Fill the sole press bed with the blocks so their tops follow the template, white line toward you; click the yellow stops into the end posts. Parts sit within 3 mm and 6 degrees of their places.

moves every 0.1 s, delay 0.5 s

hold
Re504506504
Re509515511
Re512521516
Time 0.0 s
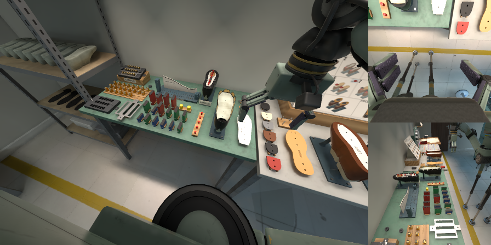C548 R557563309500600500595500470120e586538231 E518548

Re509516513
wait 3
B501502500
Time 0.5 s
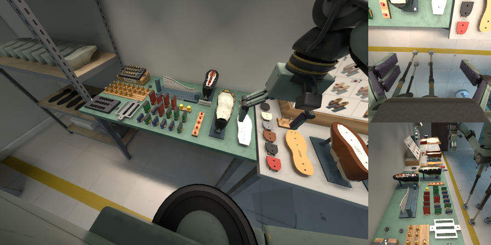C548 R557563309500600500595500470120e588541234 E518548

B502505500
B503510499
B505515498
B507520498
B508525498
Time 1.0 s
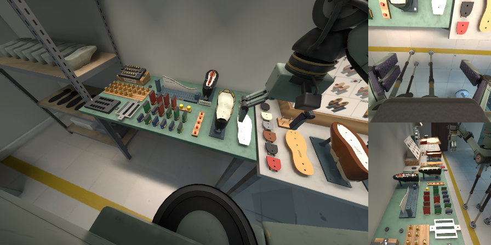C548 R557564309500600500595500470120e590545237 E518548

B509529498
B511532498
B512535497
B513537497
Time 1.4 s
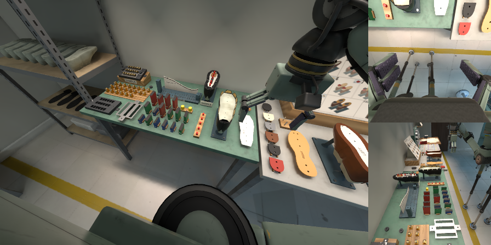C548 R557564309500600500595500470120e590545237 E518548

B513540497
B514541497
B514542496
B515542496
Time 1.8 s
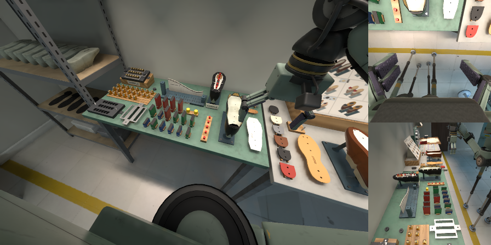C548 R557563309500600500595500470120e590545237 E518548

B514542497
B514541497
B513540497
B513538497
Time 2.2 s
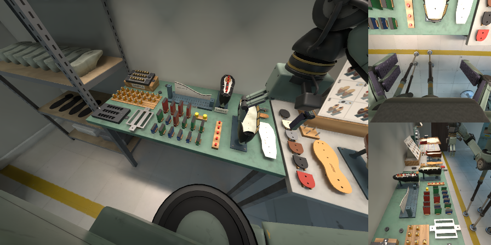C548 R557563309500600500595500470120e590545237 E518548

B512537497
B511533497
B510530497
B509526498
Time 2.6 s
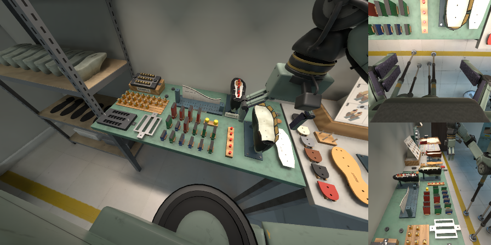C548 R557563309500600500595500470120e590545237 E518548

B508522498
B506517498
B504512499
B503508500
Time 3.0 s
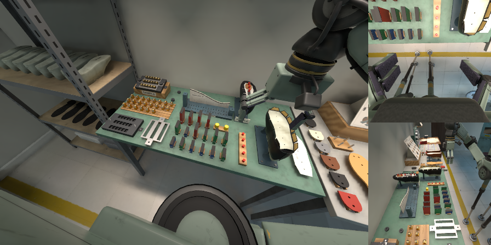C548 R557564309500600500595500470120e590545237 E518548

hold
hold
hold
hold
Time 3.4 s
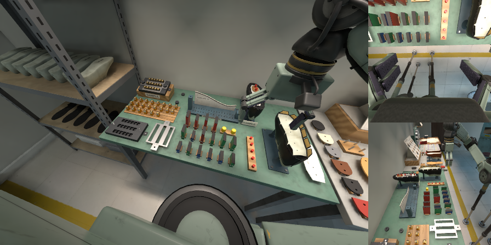C548 R557564309500600500595500470120e590545237 E518548

hold
E498500
E482502
E458504
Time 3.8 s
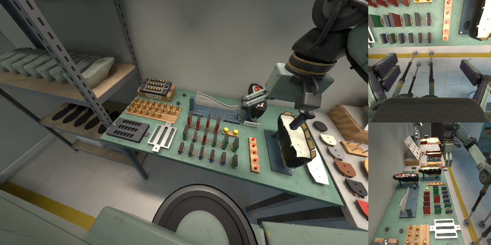C548 R557564309500600500595500470120e590545237 E518548

E438507
E438507
E458505
hold
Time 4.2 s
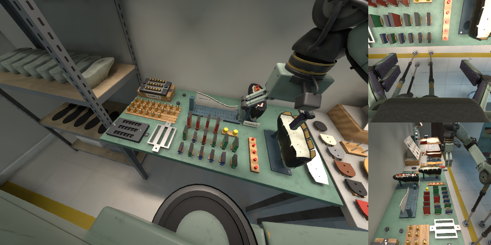C548 R557564309500600500596500470120e590545237 E517548

hold
hold
hold
hold
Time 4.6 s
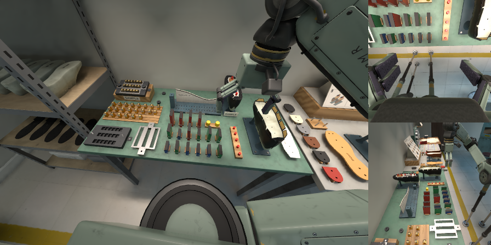C549 R539563320500600500600500491120e587545256 E505550

hold
R493499505500506500500e494485497
R484498511500514500500e489474500
R475496517500522500500e488478515
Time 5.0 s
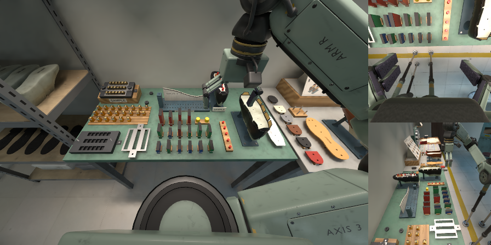C550 R533563322500600500600500498120e585545262 E501550

R469496522500528500500e488487532
R463496526500533500500e484487540
R460495528500536500500e479482537
R457494529501538500500e475482538
R458495529501537500500e474489540
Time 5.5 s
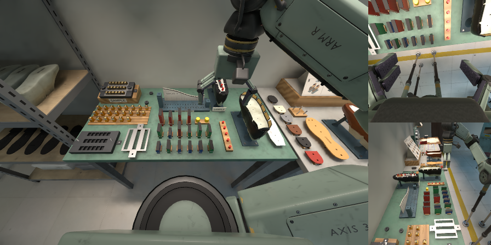C550 R529562325500600500599500488120e582539262 E501550

R457495530501538501500e472493542
R458495529501537501500e471496541
R462495526501534500500e471499538
R466496523501531500500e473501533
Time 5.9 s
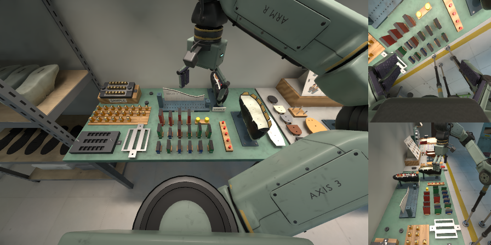C550 R512560337500600499578499438120e575531278 E501550

R474497518501524501500e479503525
R481497513501517501500e484500516
R490499507501509500500
hold
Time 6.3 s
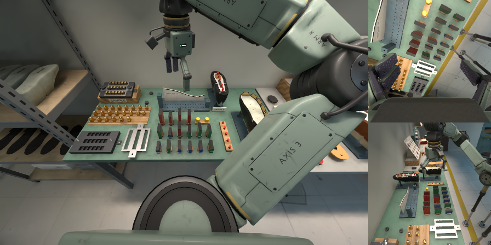C550 R493558349500600499532499405120e562527295 E501550

hold
hold
hold
R503503492500500500460
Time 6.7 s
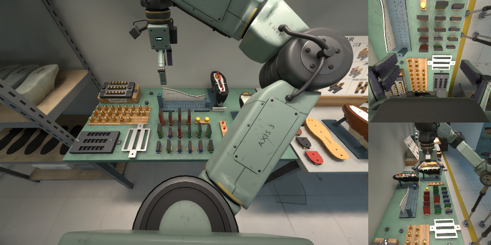C550 R483557356500600500500500400120e552527307 E501550

R506509483500500500460
R509520474500499500460
R512531468499499500460
R512537466499500501460
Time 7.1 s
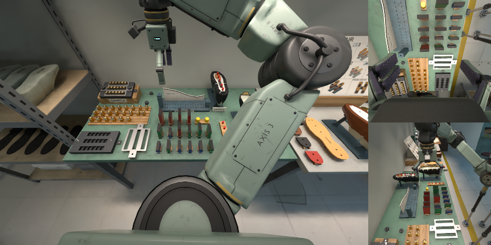C550 R482557357500600500500500400120e551527307 E501550

R512539467500500501464
R511541469
R510542471
R509544473
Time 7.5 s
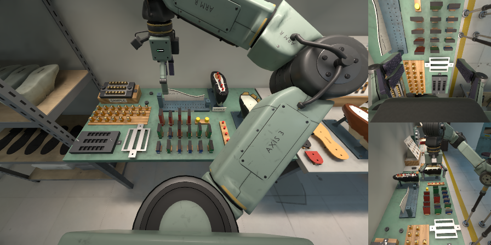C550 R485563348500600501500501400104e557529303 E501550

R509545475
R508547479
R505547485499499500500
R502544492
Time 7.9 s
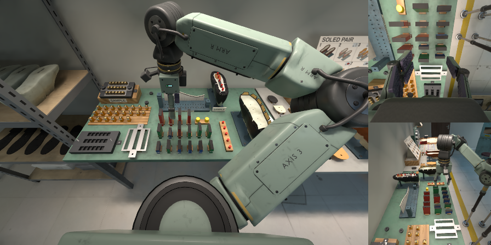C550 R490581334500600501501501400067e569537295 E501550

R501538497
R501525500
R500515500
R500506500
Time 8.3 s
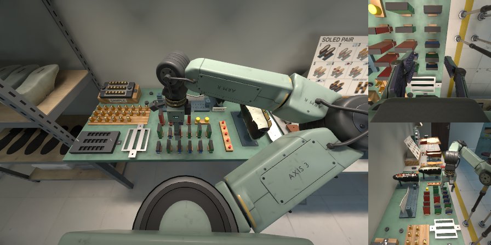C550 R494601324500600501501501400063e577546289 E501550

R500502500
hold
hold
R500510500
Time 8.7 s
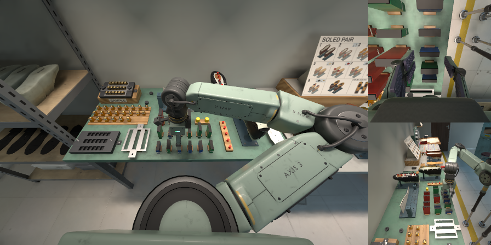C550 R494615323500600500501500400063e579553290 E501550

R500520501500500500495
R499522501
R500517500
R500511499
R500505500
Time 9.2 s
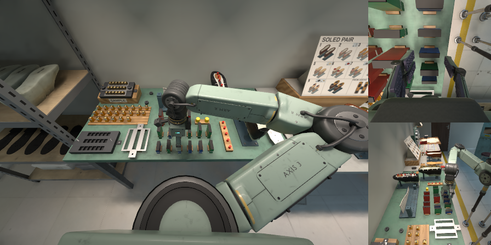C550 R494616323500600500501500400063e579554290 E501550

hold
R500500500
R500500500500500500487
R500500500
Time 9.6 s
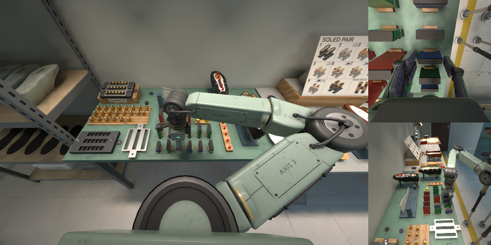C550 R494625323500600500501500400058e579558292 E501550

hold
hold
R500498500
R500489500
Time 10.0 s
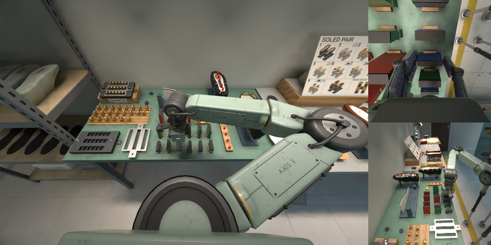C550 R494626323500600500501500400058e579558292 E501550

R500477500
R500463499
R501453501
R505453510
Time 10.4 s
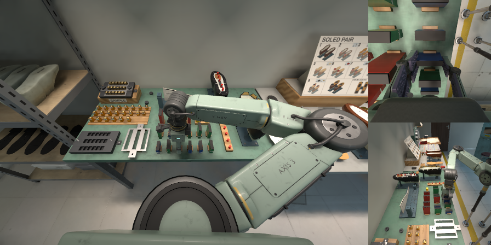C550 R494626323500600500501500400050e579558292 E501550

R509459520
R515471532
R520483542
R523492547
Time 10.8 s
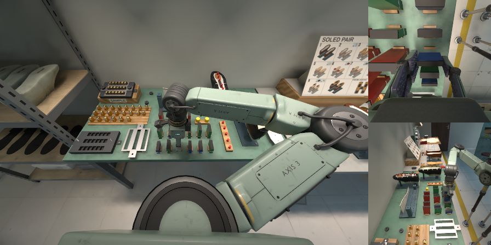C550 R494616323500600500501500400050e579554290 E501550

R524497548
R523501548
R524503549
R524505548
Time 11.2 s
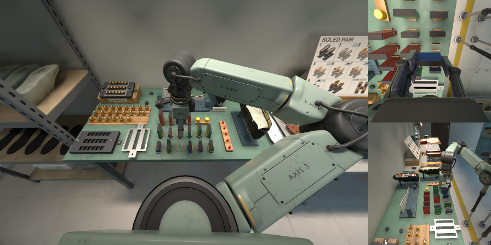C550 R498598331499600500501500400050e578548289 E501550

R524507547
R523510547
R522513547
R522517546
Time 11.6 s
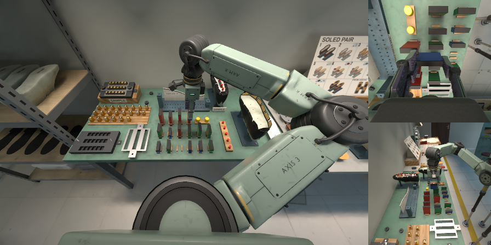C550 R508596352499600499501499400050e576550294 E501550

R521521543
R518524536
R513524527
R508520516
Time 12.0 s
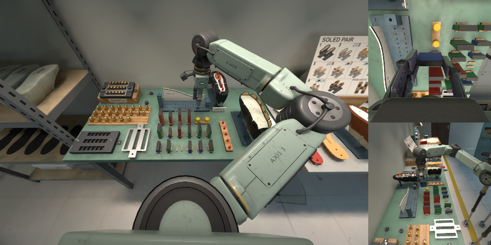C550 R518599373499600499501499400050e572554302 E501550

R504515507
hold
R500502500
hold
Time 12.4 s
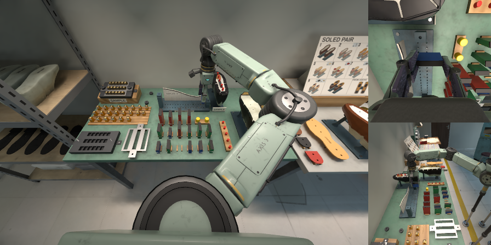C550 R527608391499600499501499400050e566559310 E501550

hold
hold
hold
R500503500
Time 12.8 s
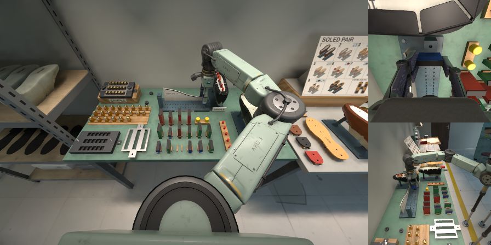C550 R529614395500600500501500400050e565562312 E501550

R501507500
R501510500
R501510499
R501509499
R501506500
R500505500
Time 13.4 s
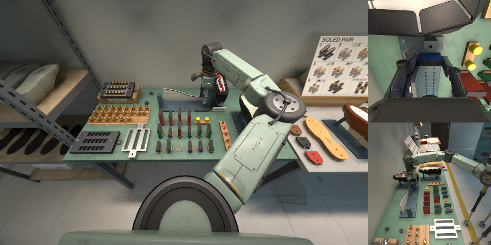C550 R529615395500600500501500400050e565562312 E501550

R500506500
R500506500
R500505500
hold
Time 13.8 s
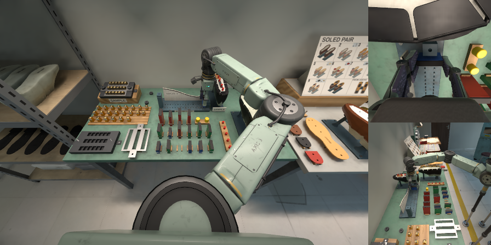C550 R530619395500600500501500400050e566564312 E501550

hold
hold
hold
R500501500500500500513
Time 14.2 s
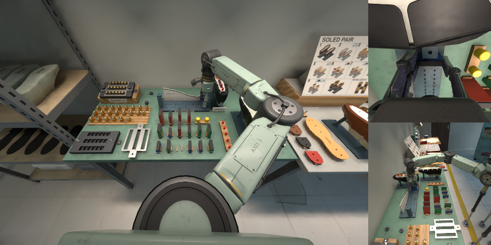C550 R530621395500600500501500400050e566566312 E501550

hold
hold
hold
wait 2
R500494500
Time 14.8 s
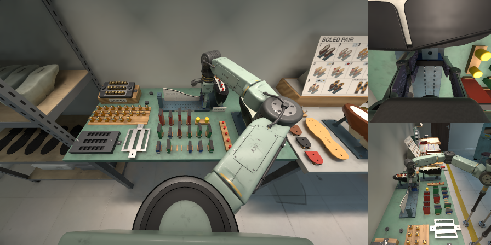C550 R530622395500600500501500400052e566566312 E501550

R500484500
R500471500
R500459499
R499456491
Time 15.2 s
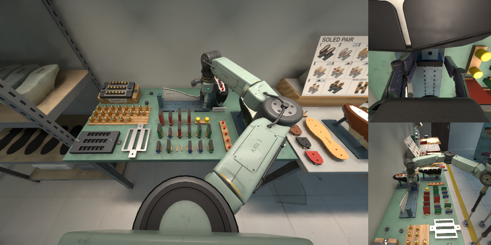C550 R530622395500600500501500400063e566566312 E501550

R496463476
R495476463
R493485455
R493493451
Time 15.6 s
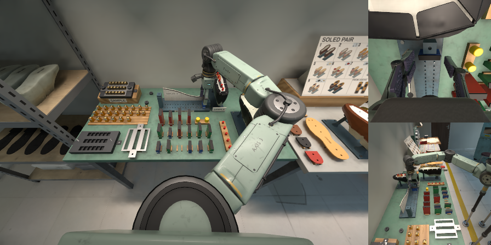C550 R530613395500600500501500400063e565563312 E501550

R493498450
R493501450
R492503451
R492505450
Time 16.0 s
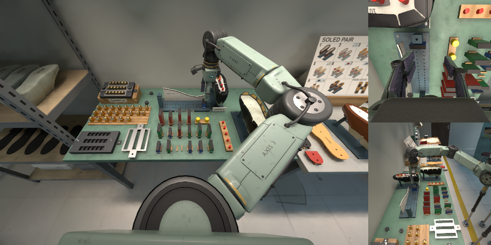C550 R528599383500600500501500400063e569554306 E501550

R492507451
R493508452
R493510451
R493514453
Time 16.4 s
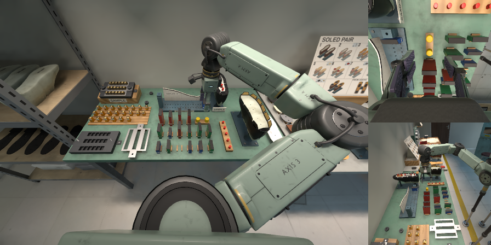C550 R525598361500600501501501400063e578552292 E501550

R493519454
R494525466
R497530484
R499529496
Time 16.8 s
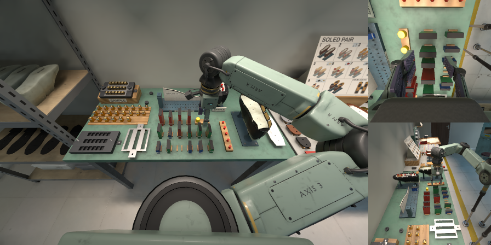C550 R522601340500600501501501400063e584553278 E501550

R500521500
R500512500
hold
hold
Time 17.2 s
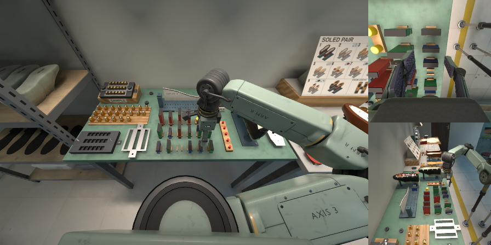C550 R519610323500600500501500400063e588557266 E501550

hold
R500508501
R500517501500500500495
R499518500
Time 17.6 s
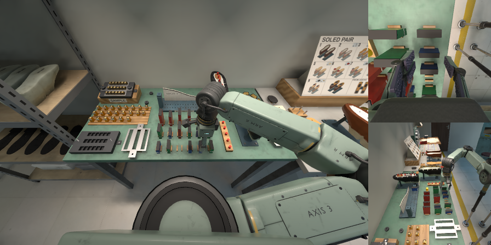C550 R519618323500600500501500400063e589562265 E501550

R499515500
R500509500
R500504500
hold
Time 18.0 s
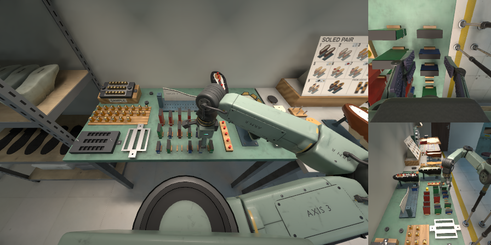C550 R519620323500600500501500400063e589563266 E501550

hold
R501500500500500500487
hold
R500500500
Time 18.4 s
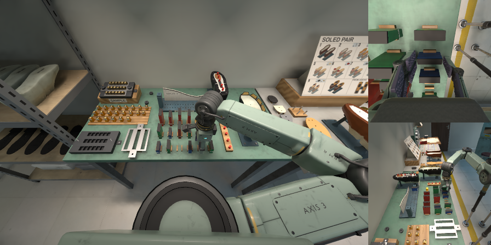C550 R519626323500600500501500400058e589566266 E501550

hold
R500498500
R500490500
R500479500
R500465500
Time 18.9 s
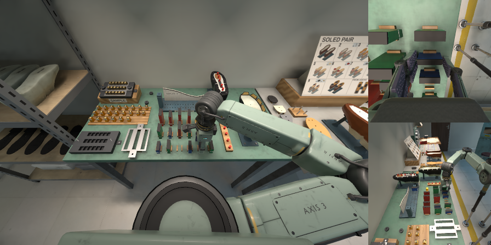C550 R519626323500600500501500400051e589566266 E501550

R500455502
R501455511
R501462523
R502473536500500500500
